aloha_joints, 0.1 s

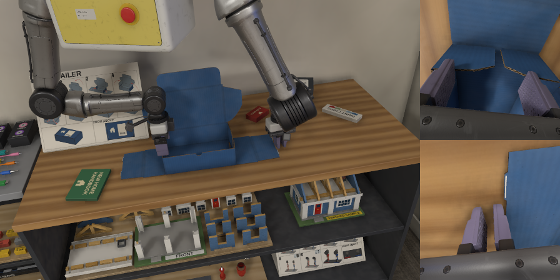R joints -9 29 -20 85 25 -68 -14, 301 -343 12, 0 -1 -100, -50 87 -1, 13. L joints -7 20 -67 108 2 -87 -1, 126 37 85, -1 0 -100, 94 35 -1, 88. Torso joints 709. Base. Camera -807 -490 824, 76 29 -58, 29 -95 -9
[-0.126, 0.356, -1.167, 1.892, 0.026, -1.518, -0.023, 0.93, -0.156, 0.510, -0.343, 1.488, 0.442, -1.181, -0.247, 0.14, 0.709, 0.000, 0.000, 0.000]

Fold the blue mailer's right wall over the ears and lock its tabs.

[-0.126, 0.357, -1.168, 1.874, 0.021, -1.498, -0.023, 0.94, -0.160, 0.505, -0.347, 1.499, 0.435, -1.189, -0.238, 0.14, 0.708, 0.000, 0.000, 0.000]
